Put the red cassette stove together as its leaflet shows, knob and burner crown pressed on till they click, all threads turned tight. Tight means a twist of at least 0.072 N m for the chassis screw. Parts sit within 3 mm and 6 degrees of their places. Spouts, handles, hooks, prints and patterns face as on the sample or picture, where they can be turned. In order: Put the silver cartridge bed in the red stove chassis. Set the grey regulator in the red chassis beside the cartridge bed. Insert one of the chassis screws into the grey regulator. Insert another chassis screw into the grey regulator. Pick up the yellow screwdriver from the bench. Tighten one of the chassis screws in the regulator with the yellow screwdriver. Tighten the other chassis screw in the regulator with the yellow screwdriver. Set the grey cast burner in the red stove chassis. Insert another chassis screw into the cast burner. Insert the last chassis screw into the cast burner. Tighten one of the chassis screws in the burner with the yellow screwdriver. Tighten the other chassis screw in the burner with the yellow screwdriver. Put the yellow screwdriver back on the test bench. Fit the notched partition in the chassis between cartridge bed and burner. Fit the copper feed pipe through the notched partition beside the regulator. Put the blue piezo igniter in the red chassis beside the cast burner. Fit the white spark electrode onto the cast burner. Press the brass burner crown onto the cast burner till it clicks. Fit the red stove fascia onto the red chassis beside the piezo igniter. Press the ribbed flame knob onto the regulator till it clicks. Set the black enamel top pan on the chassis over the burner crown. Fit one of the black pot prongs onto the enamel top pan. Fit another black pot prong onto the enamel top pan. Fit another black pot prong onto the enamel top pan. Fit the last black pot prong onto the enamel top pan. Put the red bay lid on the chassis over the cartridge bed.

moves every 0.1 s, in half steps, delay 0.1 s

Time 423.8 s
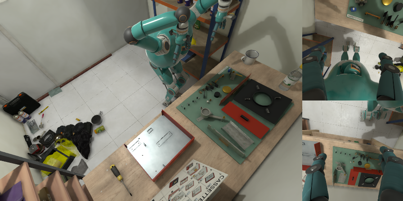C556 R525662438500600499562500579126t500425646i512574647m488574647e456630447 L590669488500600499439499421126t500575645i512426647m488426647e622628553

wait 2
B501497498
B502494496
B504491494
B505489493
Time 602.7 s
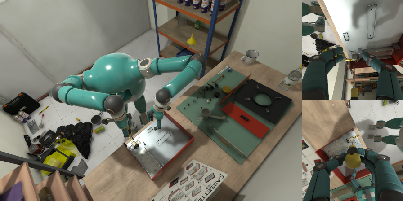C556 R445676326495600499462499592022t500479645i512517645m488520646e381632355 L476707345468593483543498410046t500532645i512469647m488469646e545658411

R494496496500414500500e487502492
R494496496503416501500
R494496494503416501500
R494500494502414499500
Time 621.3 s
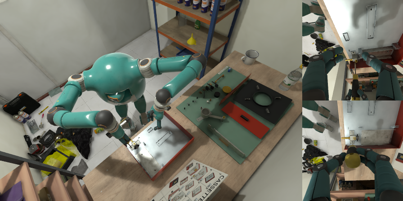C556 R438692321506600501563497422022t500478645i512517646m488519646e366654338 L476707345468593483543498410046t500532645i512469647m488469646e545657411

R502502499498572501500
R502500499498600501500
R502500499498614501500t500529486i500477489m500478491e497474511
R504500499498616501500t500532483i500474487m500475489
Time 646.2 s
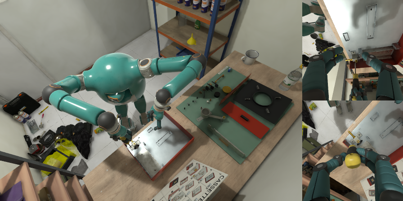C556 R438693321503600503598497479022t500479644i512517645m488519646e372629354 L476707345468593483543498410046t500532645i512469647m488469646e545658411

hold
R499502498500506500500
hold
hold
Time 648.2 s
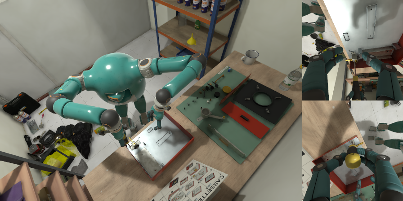C556 R437690320495600500456497590022t500479644i512517645m488519646e372640346 L476707345468593483543498410046t500532645i512469647m488469646e545658411

R502498499501390497500
R500500500500392500500e491510492
R502500499500392500500
R502500499502398499500
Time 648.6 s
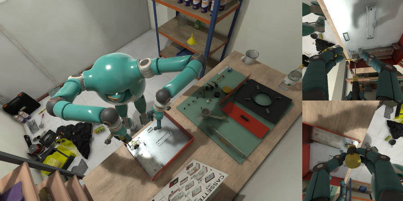C556 R438690320496600496408498538022t500479644i512517645m488519646e371642344 L476707345468593483543498410046t500532645i512469647m488469646e545658411

R500500500502436499500
R500500500500478500500
Rt500534482i500471486m500473488
Rt500529486i500476488m500477490
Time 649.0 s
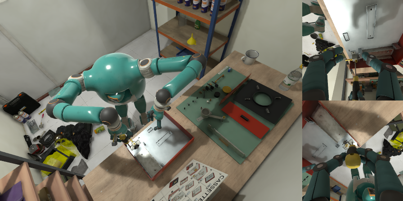C556 R438690320498600495400498500022t500479644i512517645m488520646e370645343 L476707345468593483543498410046t500532645i512469647m488469646e545658411

Rt500526489i500478491m500479492
hold
hold
R498500501501500497500
R498500501503500495500
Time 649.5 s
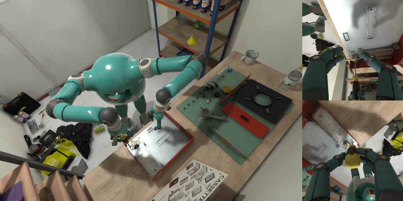C556 R438690320498600496400498500022t500478645i512517646m488519646e369645343 L476707345468593483543498410046t500532645i512469647m488469646e545658411

R498500501
hold
R500506500
R500512500
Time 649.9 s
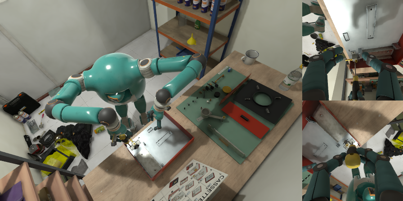C556 R438691320500600497400500500022t500478645i512517646m488519646e368645342 L476707345468593483543498410046t500532645i512469647m488469646e545658411

R500514500500506500500
R500508500500514500500
R498504501500524500500
R499502503500540500500e500488506
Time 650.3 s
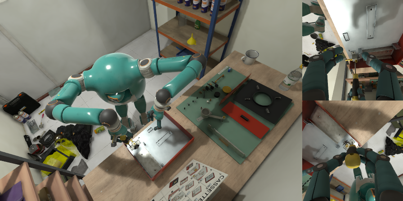C556 R437693320500600497401500511022t500478645i512517646m488519646e368646342 L476707345468593483543498410046t500532645i512469647m488469646e545658411

R499500503498568501500
R499500504498594501500
R499502504500606500500t500529487i500477490m500478491
R501502504500610500500t500532484i500474488m500475489
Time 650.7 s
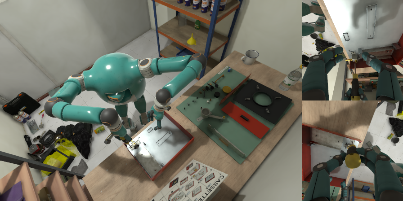C556 R437693321498600497426500567022t500478645i512517646m488520646e369642344 L476707345468593483543498410046t500532645i512469647m488469646e545658411

R501502504498610501500t500535481i500471486m500472487e509480514
R501502504498612501500t500537479i500470484m500470486
R501502504500614500500
R503502501500612500500
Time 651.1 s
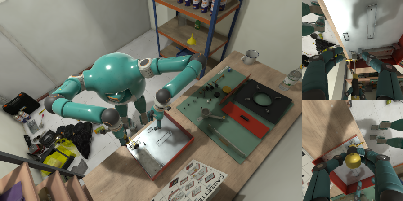C556 R438693322497600500498500600022t500479644i512517645m488520646e371638347 L476707345468593483543498410046t500532645i512469647m488469646e545658411

R503502501498614501500
R504502501498614501500e510478518
R504502499500614500500
R504502499500608500500
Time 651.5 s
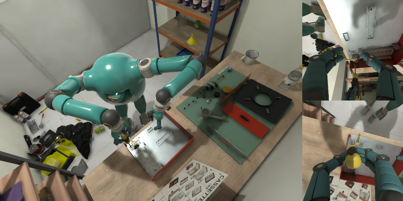C556 R439693322497600502571500570021t500479644i512515645m488521646e373634350 L476706345468593483543498410046t500532645i512469647m488469646e545658411

R502502499498570501500t500536480i500473486m500468485
Ri500477488m500467484
R500500500500506500500t500529484i500498501m500460481
Ri500506506m500458479
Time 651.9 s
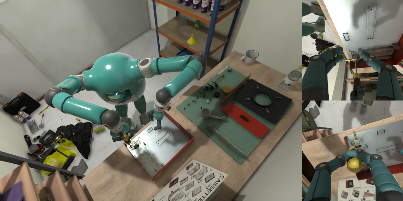C556 R439693322498600503589500546006t500486642i512494635m488524646e373633351 L476707345468593483543498410046t500532645i512469647m488469646e545658411

Rt500525487i500509507m500460481
Rt500528483i500506505m500457478
Rt500530481i500505504m500456476
R497498499500492500500t500531481i500504504m500455476
R497492499500486500500i500505505
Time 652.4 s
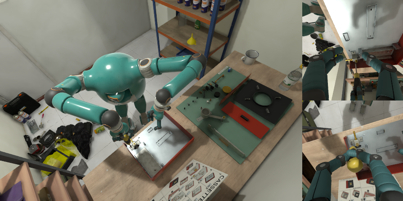C556 R439693322499600503588499548006t500487643i512495637m488524647e373633351 L476707345468593483543498410046t500532645i512469647m488469646e545658411

R500488500498482501500t500529483i500507506m500456477
R500486500499476503500t500524487i500511507m500459480
R498490501501442502500t500520490i500513507m500461481
R496496501502406499500m500460481
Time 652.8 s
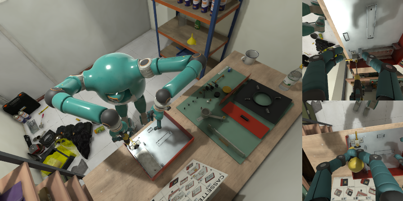C556 R439690322497600502572500569006t500487643i512496639m488525647e373634350 L476707345468593483543498410046t500532645i512469647m488469646e545658411

R496498499502390499500t500522488i500512506m500459479
R497498499502388499500t500526485i500509505m500456477
R497500499502388499500t500529482i500506504m500454474
R497500497500388500500t500530481i500505504m500453473e491512490
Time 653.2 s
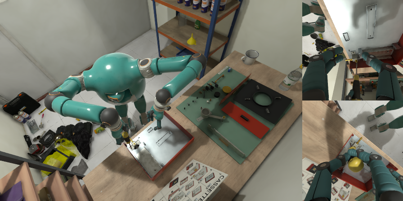C556 R438690321497600500508500600006t500487643i512497640m488525647e371637348 L476707345468593483543498410046t500532645i512469647m488469646e545658411

R497500497500386500500t500531480i500504503m500452472
R499500496502386499500i500505504
R501498496502386499500
R501498496500388500500
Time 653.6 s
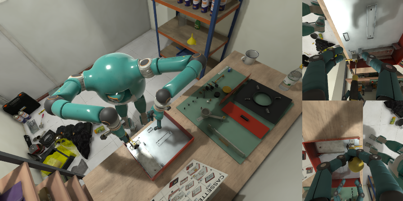C556 R437690320498600497423500563006t500488643i512497641m488525647e369642344 L476707345468593483543498410046t500532645i512469647m488469646e545658411

R501500496500388500500
R501500497502394499500t500530481i500502501m500451471e496510493
R502500499502434499500
R502500499500478500500
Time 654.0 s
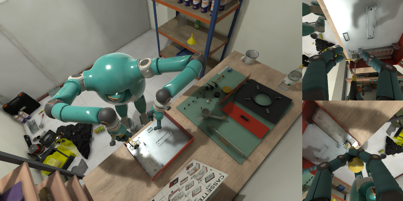C556 R438690320501600497400500498006t500488643i512498642m488525647e368644343 L476706345468593483543498410046t500532645i512469647m488469646e545658411

Rt500528483i500504502m500452472
Rt500523488i500509504m500456476
R500498500500500500500t500520490i500512505m500458478
Ri500509504
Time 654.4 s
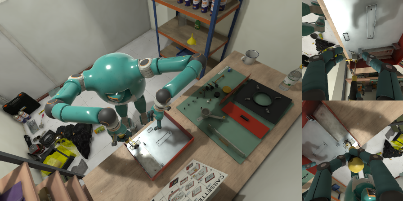C556 R438690320500600497400500497009t500487643i512503645m488525647e368644343 L476707345468593483543498410046t500532645i512469647m488469646e545658411

Ri500503501
Ri500499499
hold
R500502500
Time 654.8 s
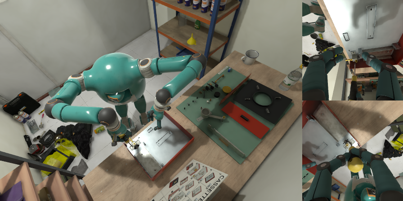C556 R438690320500600497400500497010t500487644i512505645m488525647e368644343 L476707345468593483543498410046t500532645i512469647m488469646e545658411

R499504498503500501500
R499508498
R500512500
R500512500500506500500
